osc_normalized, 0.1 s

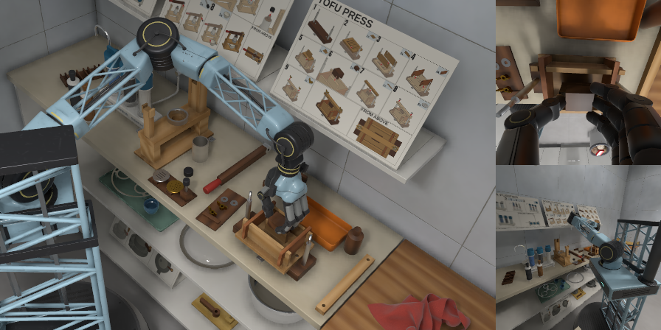R -114 -673 142, -10 6 -99, -86 -51 6, 45, tips 0 -34 176, 30 28 177, 0 35 179, -30 27 177. Camera -1097 -152 1422, 66 -27 -70, -30 -95 9

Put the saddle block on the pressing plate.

[-0.001, 0.000, -0.002, 0.000, 0.000, 0.000, 0.60, 0.000, 0.000, 0.000, 0.000, 0.000, 0.000, 0.000, 0.000, 0.000, 0.000, 0.000, 0.000]
